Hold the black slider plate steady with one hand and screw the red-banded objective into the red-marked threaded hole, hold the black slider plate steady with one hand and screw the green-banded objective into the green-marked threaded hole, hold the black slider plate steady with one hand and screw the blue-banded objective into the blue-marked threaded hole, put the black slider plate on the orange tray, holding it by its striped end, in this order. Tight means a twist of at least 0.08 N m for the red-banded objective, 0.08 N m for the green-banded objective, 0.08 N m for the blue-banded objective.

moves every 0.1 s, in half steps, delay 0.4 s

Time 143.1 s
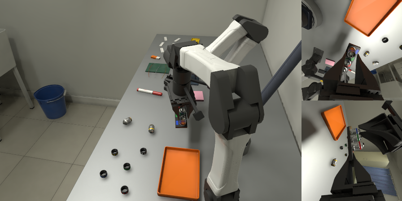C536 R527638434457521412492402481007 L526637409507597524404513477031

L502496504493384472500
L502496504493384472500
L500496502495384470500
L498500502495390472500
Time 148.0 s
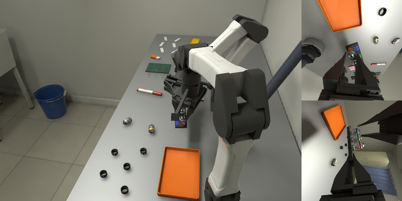C536 R527638434456521412492402481007 L525638409507597525412495547031

L504496502493382470500
L504498500494382468500
L504498502493384470500
L502498504493384470500
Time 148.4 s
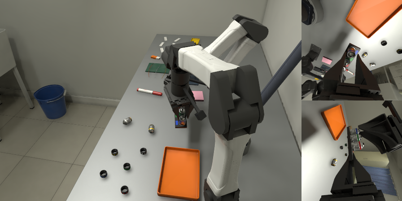C536 R527638434456521412492402481007 L526638408507597525406515468031

L500498504495384470500
L498498504493382470500
L500500504493390472500
L502512506495414478500
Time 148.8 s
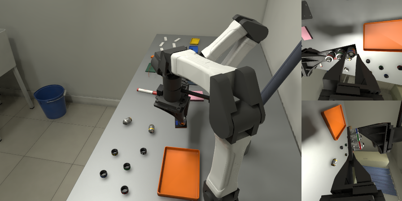C536 R527638434457521412492402481007 L527637409507597525463525411031

L504522506497442486500
L500518504496456490500
L500506502498470494482
L498500500502520506500
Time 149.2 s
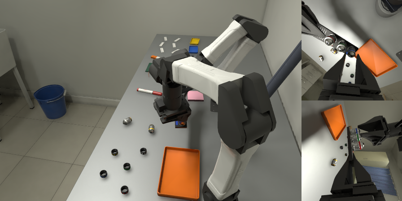C536 R527638434456521412492402481007 L526637410507597525543520412031

L498498500505576518500
L502500498507610528500
L502500498507616530500
L500500496507616528500
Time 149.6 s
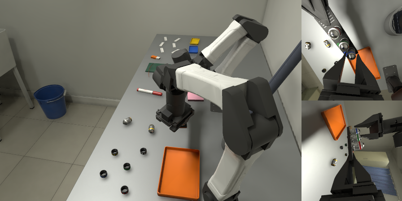C536 R527638434456521412492402481007 L527640410506597524571513431026

L500500496507618528500
L500500496507618530500
L498502496507618530500
L498502496505618530500
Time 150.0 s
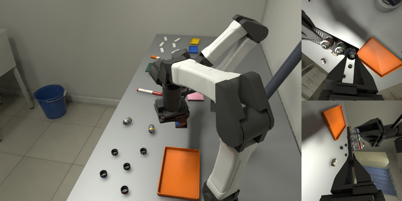C536 R527638434457521412492402481007 L527640410506597525514524404023

L498502496505618530500
L498502496505618530500
L498502496505618530500
L498500496505616530500
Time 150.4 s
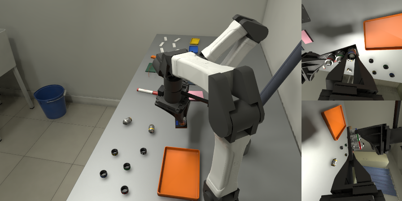C536 R527638434457521412492402481008 L526640410506597525437523426023

L498500496505616530500
L498500496505618530500
L498500496505618530500
L498500498505616530500
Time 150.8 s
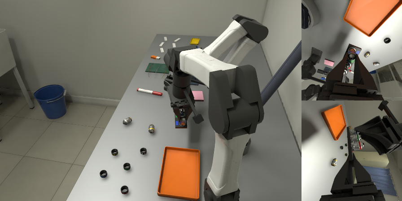C536 R527638434457521412492402481008 L526641410506597525400507496023

L498500498505616530500
L496500498507616530500
R502476496 L494500498507610530510
R504476496 L496500498503572520508
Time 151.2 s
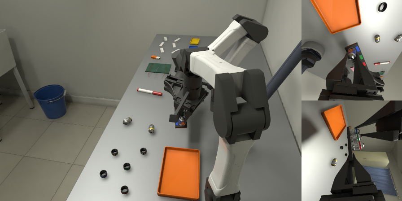C536 R527638434457521412492402481008 L526641410506597525429487569023

R506474496 L498500498502532510500
hold
L498500496
hold
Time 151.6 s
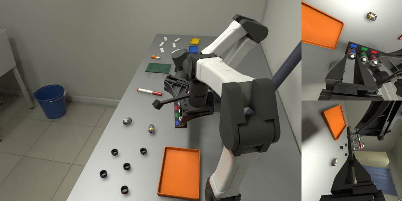C536 R526638435456521413492402481007 L525641410506597524502475597032

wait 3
L498488494498486496500
L498478492496466490500
L498480496497432482500
L500492498495404476500
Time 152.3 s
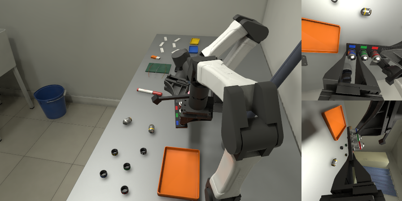C536 R527638435457521412492402481007 L525641410506597524517475595031

L500500496491388472500
L500498498491382470500
L502498500493384470500
L502498498493384470500
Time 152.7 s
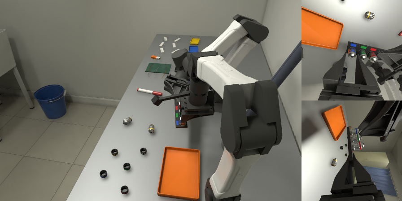C536 R527638435457521412492402481007 L525638409507597524493476597031

L502498498491384470500
L502496498491384470500
L504498500491384470500
L504498500493384470500
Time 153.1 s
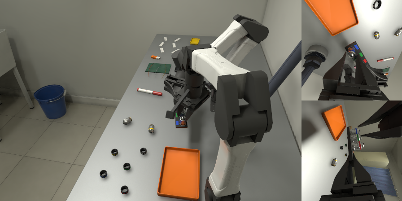C536 R527638435457521412492402481007 L525638409507597525423489562031

L504498502494382468500
L502498502493382470500
L502498500493382470500
L504496500495384470500
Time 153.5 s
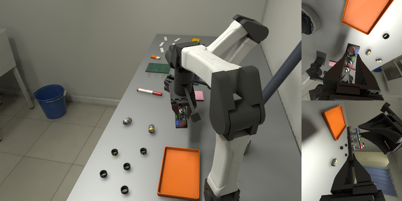C536 R527638435457521412492402481007 L526637408507597525401510488031

L502496502495384470500
L502498504495384470500
L500498504493384470500
L500502504493388470500
